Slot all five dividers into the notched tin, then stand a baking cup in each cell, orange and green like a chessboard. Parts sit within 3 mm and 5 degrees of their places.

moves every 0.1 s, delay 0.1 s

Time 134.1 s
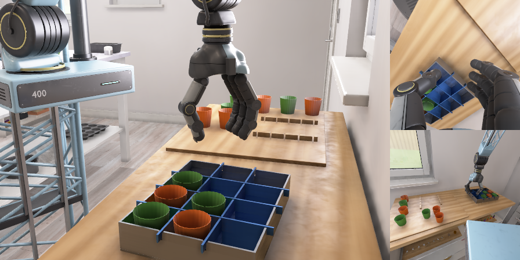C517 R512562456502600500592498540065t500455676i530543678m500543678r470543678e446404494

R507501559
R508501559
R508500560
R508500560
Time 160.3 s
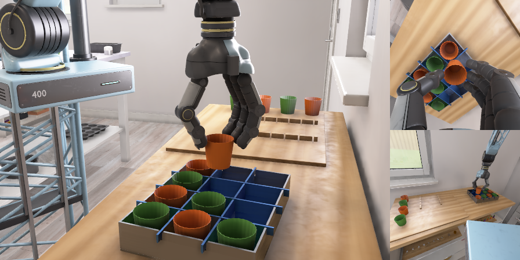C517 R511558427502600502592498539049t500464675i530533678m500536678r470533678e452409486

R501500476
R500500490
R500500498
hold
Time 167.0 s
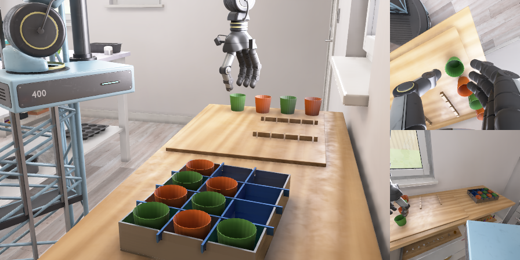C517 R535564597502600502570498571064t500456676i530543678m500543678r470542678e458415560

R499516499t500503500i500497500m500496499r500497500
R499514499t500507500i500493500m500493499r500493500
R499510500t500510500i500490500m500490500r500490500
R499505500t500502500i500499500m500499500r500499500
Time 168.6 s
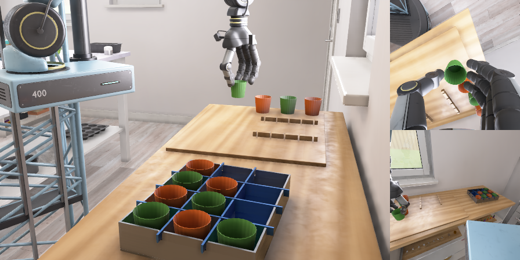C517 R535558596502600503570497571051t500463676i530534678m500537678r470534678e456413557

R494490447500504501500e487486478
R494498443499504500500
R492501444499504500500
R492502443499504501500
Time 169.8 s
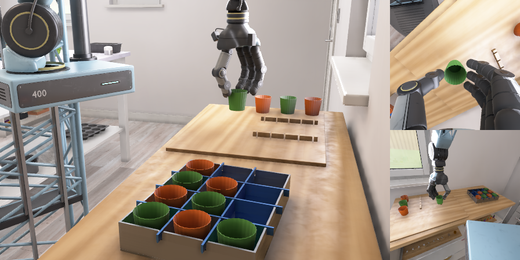C517 R528555529502600502581497559051t500463676i530534678m500537678r470534678e447402529

R494502444500504500500
R493502444499504500500
R493502443499504500500
R493502444499504500500
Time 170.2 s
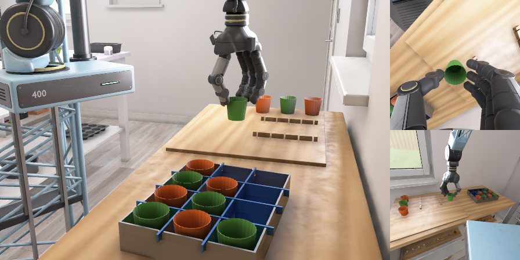C517 R526556509502600502584497554051t500463676i530534678m500537678r470534678e447401521

R493502443499504500500
R493502443500504500500
R493501444500504500500
R494501444499504500500
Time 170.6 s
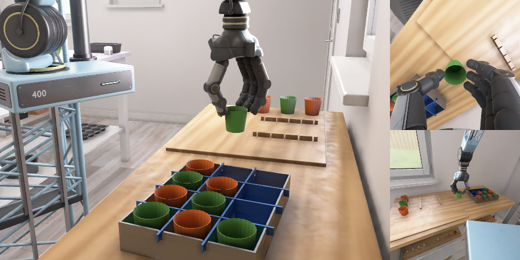C517 R523557483502600502587497549051t500463676i530534678m500537678r470534678e448402513

R493501444499504500500
R493502444500504500500e509507480
R493502443500504500500
R493502444499504500500
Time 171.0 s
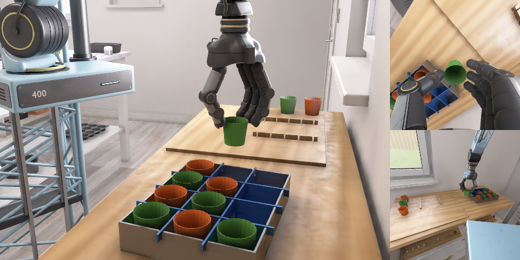C517 R520557460502600502590497544051t500463676i530534678m500537678r470534678e451404503

R493502444499504500500
R494501447499503500500
R495501457500502500500
R496501469499502500500
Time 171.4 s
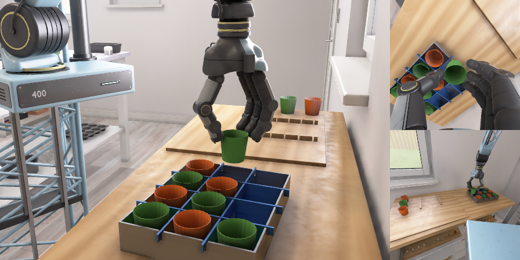C517 R518558438502600502592497540051t500463676i530534678m500537678r470534678e454408494

R497501483499501500500
hold
hold
hold
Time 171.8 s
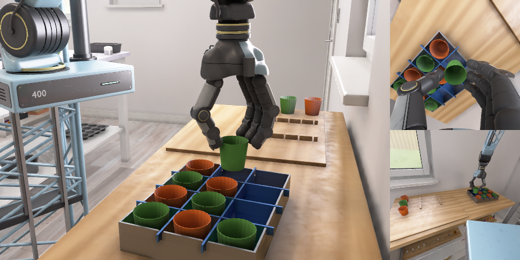C517 R518559431502600501592497539051t500463676i530534678m500537678r470534678e456410489

hold
R500510500
R500520500
R501527500
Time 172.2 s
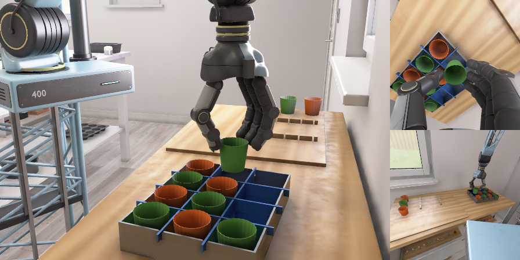C517 R518560432502600501592497539051t500463676i530534678m500537678r470534678e456410489

R501526500
R500521500
R499517500m500496500r500499500
R499509500t500501500m500499500
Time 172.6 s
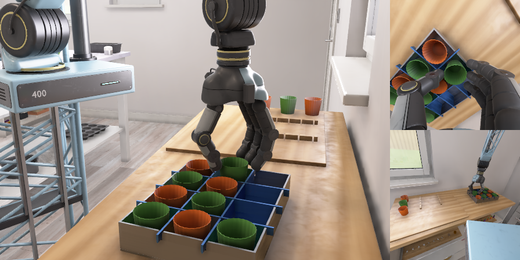C517 R518571432502600501592498539051t500463676i530534678m500537678r470534678e461415486

Rt500499500m500501500r500501500
Ri500501500
Rt500499500i500502500m500501500r500502500
Rt500498500m500501500r500502500
Rt500496500i500504500m500503500r500504500
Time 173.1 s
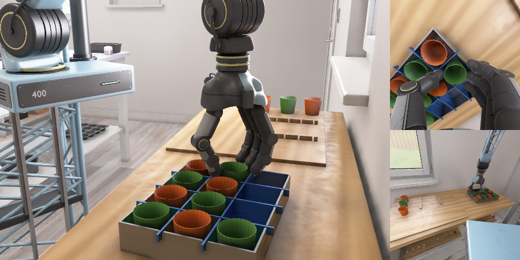C517 R518572432502600501592498539053t500462676i530534678m500539678r470534678e462416485

Rt500493500i500507500m500506500r500508500
Ri500507500m500505500
Rm500502500
hold
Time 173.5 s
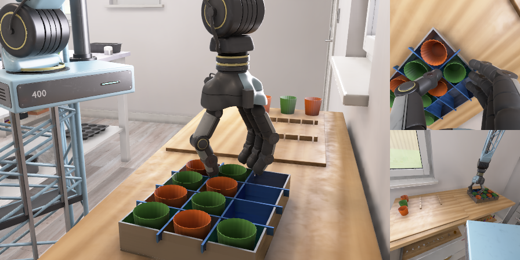C517 R518572432502600501592498539063t500457676i530540678m500543678r470541678e462416485

hold
hold
hold
R500488500e497495507
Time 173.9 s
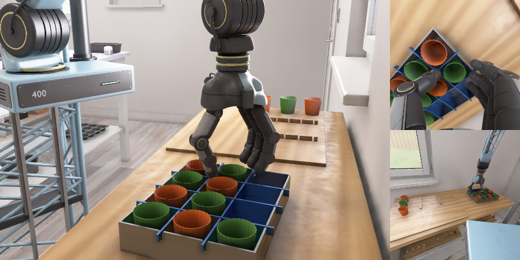C517 R518572432502600501592498539065t500455676i530543678m500544678r470542678e462416485

R502476503e492490513
R510471517500499500500
R518477533500497500500
R525487545500496500500
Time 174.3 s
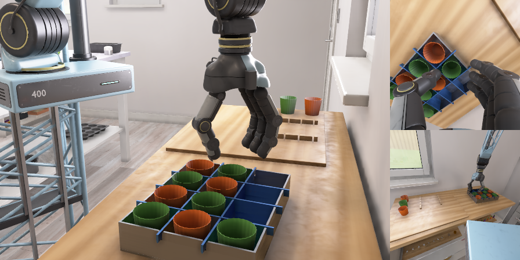C517 R520564436502600501592497540065t500455676i530543678m500544678r470542678e459412489

R526495551500495500500
R527500552500495501500
R528501552500494500500e509502525
R528500552500494500500
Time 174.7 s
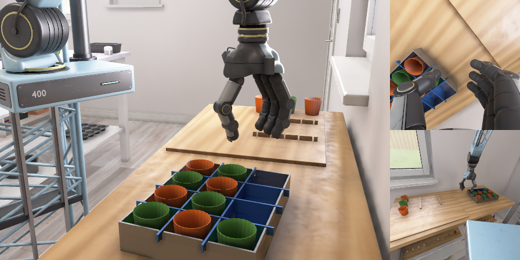C517 R530562456502600501589498546065t500455676i530543678m500544678r470542678e460410499

R527500552501495500500
R528500551501495500500
R528501551501495500500
R528501551500494500500
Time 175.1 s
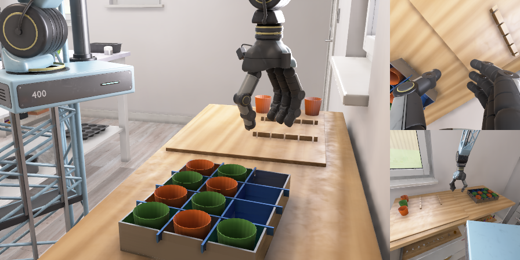C517 R541562477502600502585498553065t500455676i530543678m500544678r470542678e463411508

R527501551500494499500e511506524
R528500551500495499500
R527500552500495500500
R527501551500495500500
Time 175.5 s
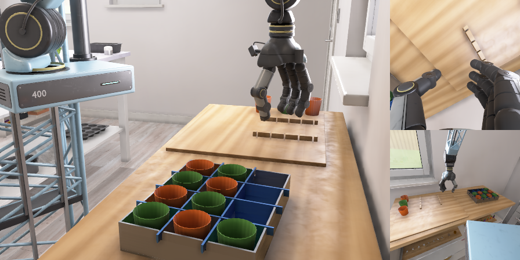C517 R551562496502600501581498558065t500455676i530543678m500544678r470542678e468414518

R528501551501495499500
R528500552501495499500
R527500552500494500500
R527500552500494500500e514514525
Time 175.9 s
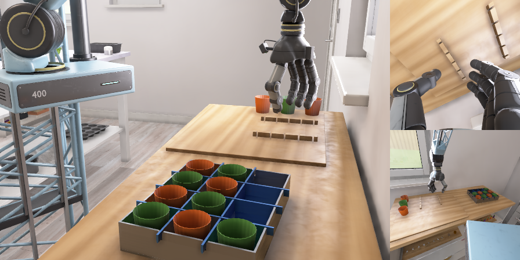C517 R563562520502600502576498564065t500455676i530543678m500544678r470542678e473418526

R527501551500495500500e514515525
R528500551501495499500e514516523
R528501551501494499500
R528501552500494499500
